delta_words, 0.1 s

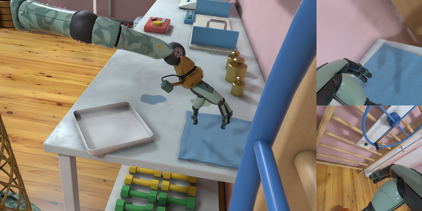R -362 210 396, 0 100 0, 59 0 -80, 81, tips 13 -10 103, 18 89 104, 3 90 105. L 169 415 621, 12 99 -3, -96 12 27, 59, tips 13 -4 105, 18 -75 106, 3 -76 105. Camera 462, 4 52 85, 100 -9 0

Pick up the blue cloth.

R right 1 L right 1 down 1 tipaway 0 open 1t500500500i500500500m500500500
